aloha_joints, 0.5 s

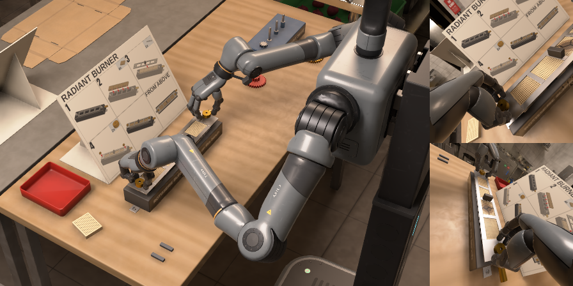R joints 28 43 -48 117 41 -61 15, 517 -45 907, 0 0 -100, 67 75 0, 30, tips 17 23 124, 26 70 125, 6 70 124, -13 41 62. L joints 2 47 -14 117 37 -63 16, 540 293 905, 1 0 -100, -97 25 -1, 30, tips 17 -23 123, 26 -70 124, 6 -70 125, -13 -40 66. Torso joints 708. Camera -265 1338 2277, 35 -64 -69, -88 -48 0
[0.028, 0.824, -0.245, 2.035, 0.642, -1.105, 0.284, 0.32, 0.017, -0.023, 0.123, 0.026, -0.070, 0.124, 0.006, -0.070, 0.125, -0.013, -0.040, 0.066, 0.484, 0.750, -0.834, 2.034, 0.712, -1.068, 0.256, 0.31, 0.017, 0.023, 0.124, 0.026, 0.070, 0.125, 0.006, 0.070, 0.124, -0.013, 0.041, 0.062, 0.708]

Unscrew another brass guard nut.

[0.271, 0.975, -0.271, 1.751, 1.502, -1.246, -0.853, 0.32, 0.017, -0.023, 0.123, 0.026, -0.070, 0.124, 0.006, -0.070, 0.125, -0.013, -0.040, 0.066, 0.386, 0.429, -0.879, 1.962, -0.012, -1.553, 1.122, 0.31, 0.016, 0.023, 0.124, 0.025, 0.069, 0.124, 0.006, 0.070, 0.124, -0.013, 0.040, 0.066, 0.708]
